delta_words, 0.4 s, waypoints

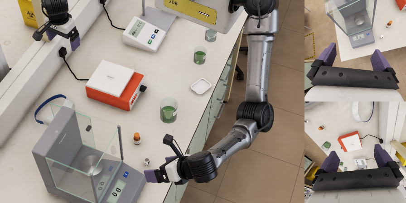R -325 1200 1206, 0 100 0, -86 0 51, 94. L 18 1285 724, -70 64 32, 65 37 67, 94. Base. Camera 2527, 0 79 61, 100 0 0

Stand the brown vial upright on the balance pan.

R right 0 L right 0 B508501489
